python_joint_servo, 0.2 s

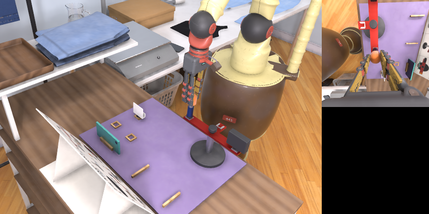R joints 17 -9 33 111 0 44 94, 431 -121 1050, 0 0 -100, 93 -36 0, 33. Torso joints 259. Camera 1341 134 1741, -72 -30 -62, -42 91 5
arm.servo_j([0.296, -0.149, 0.578, 1.943, 0.004, 0.765, 1.644])
arm.gripper.move(0.033)
torso.move(0.259)

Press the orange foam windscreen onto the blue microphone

arm.servo_j([0.297, -0.141, 0.593, 1.948, 0.004, 0.735, 1.643])
arm.gripper.move(0.025)
